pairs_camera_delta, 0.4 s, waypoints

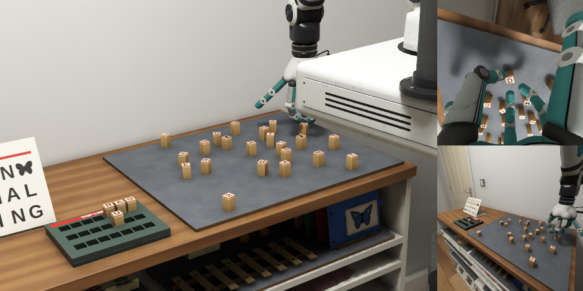R 208 -74 1635, 4 93 36, -14 36 -92, 33, tips 0 -25 147, 113 -37 129, 15 20 147, -14 19 146, -113 -37 129. Base. Camera 1444, -4 -93 -36

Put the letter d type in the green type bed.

position x=+1 y=+20 z=+7 rotation rx=-0.1 ry=-0.9 rz=-0.4 grip=-14 thumb thumb_x=+0 thumb_y=+8 thumb_z=+0 index index_x=+0 index_y=+0 index_z=+1 middle middle_x=-5 middle_y=-7 middle_z=+0 ring ring_x=+4 ring_y=-5 ring_z=+0 little little_x=+0 little_y=+0 little_z=+0 | base forward=+0 left=+0 turn_left=+0.0
